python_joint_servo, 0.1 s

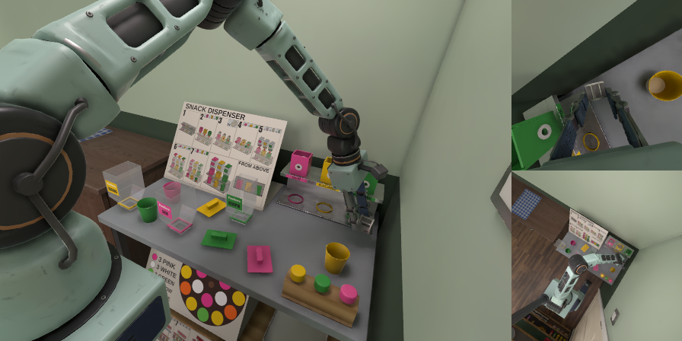R joints -4 59 -38 90 32 25 63, 584 -301 88, 16 -37 -92, -95 20 -25, 42. Torso joints 388. Base. Camera -32 -270 506, 80 37 -48, 45 -89 5
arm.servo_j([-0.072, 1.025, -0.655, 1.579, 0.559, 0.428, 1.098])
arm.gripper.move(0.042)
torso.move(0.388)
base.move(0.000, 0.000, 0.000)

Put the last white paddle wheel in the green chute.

arm.servo_j([-0.012, 0.879, -0.583, 1.638, 0.460, 0.411, 0.849])
arm.gripper.move(0.033)
